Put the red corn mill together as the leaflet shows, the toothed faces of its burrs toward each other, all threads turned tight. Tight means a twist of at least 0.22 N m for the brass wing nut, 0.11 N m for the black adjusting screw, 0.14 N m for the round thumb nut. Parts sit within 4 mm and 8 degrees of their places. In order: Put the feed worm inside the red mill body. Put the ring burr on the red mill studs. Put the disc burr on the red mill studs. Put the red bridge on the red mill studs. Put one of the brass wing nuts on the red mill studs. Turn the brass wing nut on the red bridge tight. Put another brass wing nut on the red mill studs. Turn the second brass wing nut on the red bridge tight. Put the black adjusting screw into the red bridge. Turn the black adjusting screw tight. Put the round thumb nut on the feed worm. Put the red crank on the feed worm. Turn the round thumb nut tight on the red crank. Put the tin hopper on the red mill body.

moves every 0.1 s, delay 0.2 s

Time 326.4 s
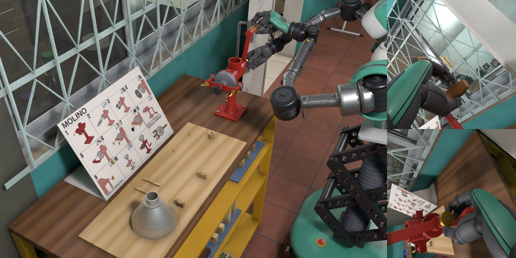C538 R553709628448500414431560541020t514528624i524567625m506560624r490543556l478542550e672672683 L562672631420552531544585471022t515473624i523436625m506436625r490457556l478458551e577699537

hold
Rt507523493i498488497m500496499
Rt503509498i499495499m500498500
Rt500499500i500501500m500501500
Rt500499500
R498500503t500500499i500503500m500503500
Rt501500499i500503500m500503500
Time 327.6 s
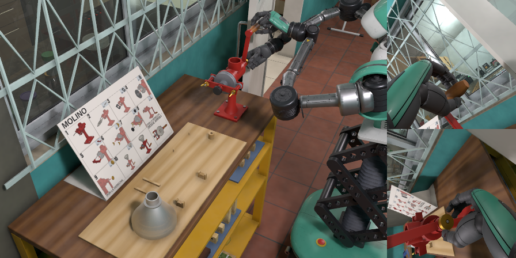C538 R552709629448500415432560542040t514518624i524576625m506571625r490542558l479540552e672672684 L562672631420552531544585471022t515473624i523436625m506436625r490457556l478458551e577699537

Rt500501500
R500500499501500502500m500501500
R500500499508499514500r500500502l501500502
R500499498515499527500
R501500499515500527500
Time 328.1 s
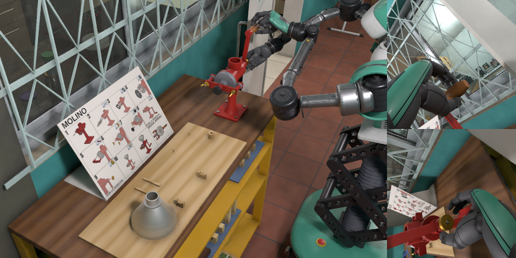C538 R552709629448500415430558543047t516516624i524578625m506577625r490540565l478539558e672675684 L562672631420552530544585471022t515473624i523436625m506436625r490457556l478458551e577699537

R501499500511500520500l500500501
R500499500508500514500
R500500500507500513500
R500499499507500513500e506536494
R500500500507501513500
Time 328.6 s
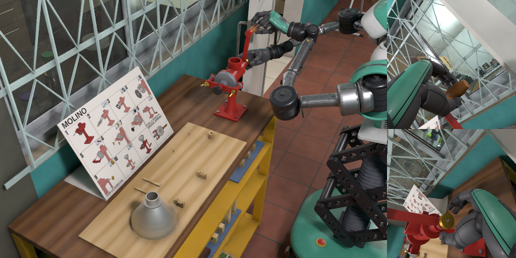C538 R552709629448500414416519551047t515516624i524578625m506577625r490540566l479539560e676694684 L562672631420552530544585471022t515473624i523436625m506436625r490457556l478458551e577699537

R499499501510501519500
R499500501516500528500
R501500498521499536500
R501500498523499539500
R501501498517499529500
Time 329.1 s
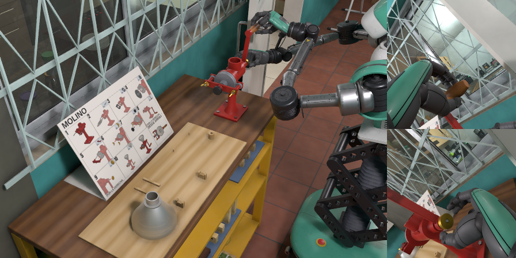C538 R552708630448500415419470550047t515516624i524578625m506577625r490540566l479539560e674702681 L562672631420552530544585471022t515473624i523436625m506436625r490457556l478458551e577699537

R501500499508500515500
R501499500502500504500
hold
R500499500
hold
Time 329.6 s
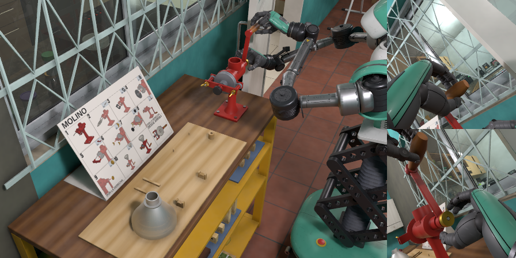C538 R552709629448500414430442542047t515516624i524578625m506577625r490540566l479539560e671704679 L562672631420552530544585471022t515473624i523436625m506436625r490457556l478458551e577699537

hold
hold
R499499500
hold
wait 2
Rt500503500i500496500m500497500
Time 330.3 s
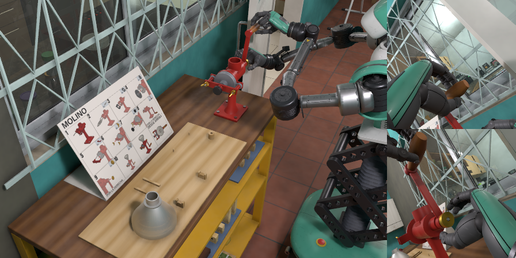C538 R552709629448500414430442542046t515516624i524578625m506577625r490540566l479539560e670704679 L562672631420552530544585471022t515473624i523436625m506436625r490457556l478458551e577699537

Rt500505500i500495500m500495500
Ri500495500
Rt499505500i500495500m500495500
Rt499504500i500495500m500495500
Rt500504500i500495500m500495500
Rt500504500i500495500m500495500
Rt500504500i500495500m500495500
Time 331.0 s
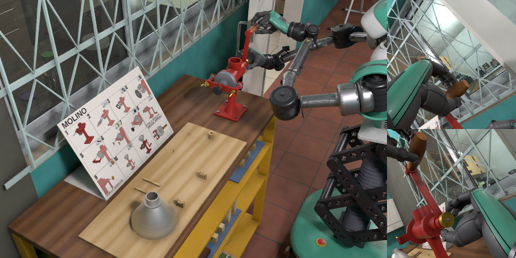C538 R552709629448500414430442542032t515522624i524569625m506569625r490540566l479539560e670704679 L562672631420552530544585471022t515473624i523436625m506436625r490457556l478458551e577699537

Rt500505500i499500500m500495500
Rt500499500m500495500
Rm500495500
Rt501508498i500494499m500498499
Rt501518496i499490498m500494497r500501498l500500498
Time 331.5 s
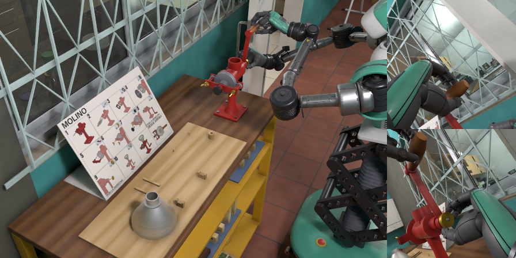C538 R552709629448500414430442542026t515524625i524569626m506563626r490540566l479539560e670704679 L562672631420552530544585471022t515473624i523436625m506436625r490457556l478458551e577699537

Rt501518496r500500497l501500497
R501499500497500496500t502519495i499489497m500493497
R500499500489501481500t502519495i498488497r500500497l501501497
R500499500481501468500t503519495m499493497r500500497
R501499500482500469500t504519494l501500498
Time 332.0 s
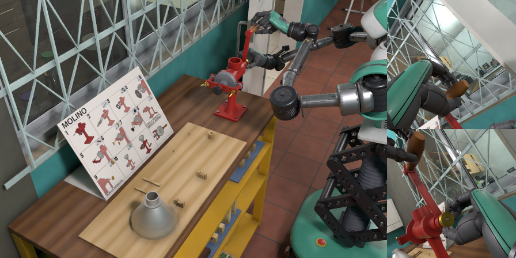C538 R552709629448500415422459548021t513527624i524566626m506561624r490540562l479539556e672704679 L562672631420552530544585471022t515473624i523436625m506436625r490457556l478458551e577699537

R501500500487500478500t506522493i498488496m499493497r500500497l500500498
R500500500491500483500t506523493l500500498
R500500501491500484500t507524492i498487496m500493497r500501497l500500498e505502502
R500498499491499485500t506526491i498486495l500501498e501493503
R500499500493500487500t507527490i498485495m500492496e497476506
